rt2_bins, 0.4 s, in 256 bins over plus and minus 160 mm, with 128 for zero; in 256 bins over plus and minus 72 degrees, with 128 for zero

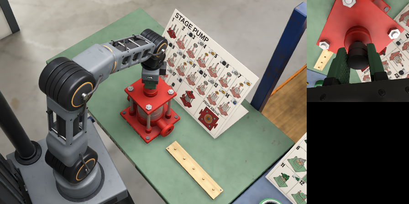R 399 146 245, 0 1 -100, 55 83 1, 30. Base. Camera 45 -479 1254, 27 46 -85, 88 -48 2

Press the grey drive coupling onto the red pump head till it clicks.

0 128 128 121 128 128 128 254 128 128 128
